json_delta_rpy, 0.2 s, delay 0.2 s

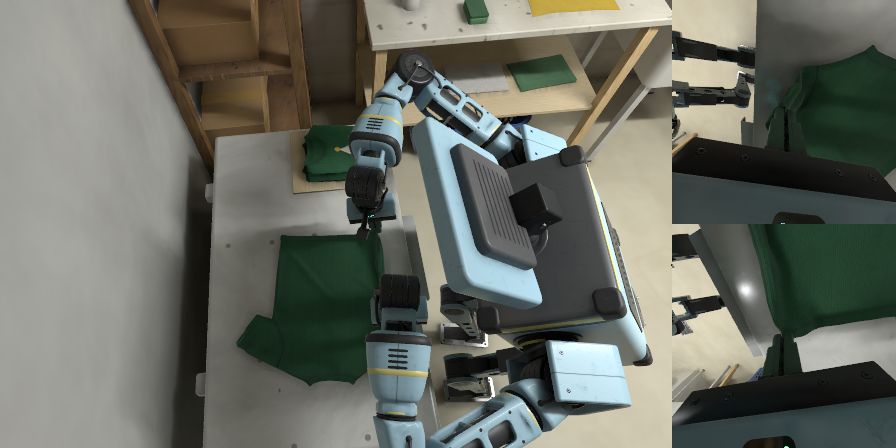R 414 -131 912, -17 -1 -99, 98 5 -17, 3. L 367 123 935, -8 -1 -100, 100 5 -8, 3. Base. Camera 467 416 1940, 4 -47 -88, -100 -4 -3

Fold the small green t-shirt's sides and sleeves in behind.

{"right": {"position": {"x": 11.0, "y": 0.6, "z": 3.1}, "rotation": {"roll": -0.3, "pitch": 2.7, "yaw": 0.0}, "grip": 0.03}, "left": {"position": {"x": 19.9, "y": 1.6, "z": 5.9}, "rotation": {"roll": -0.2, "pitch": 2.2, "yaw": 0.0}, "grip": 0.03}}
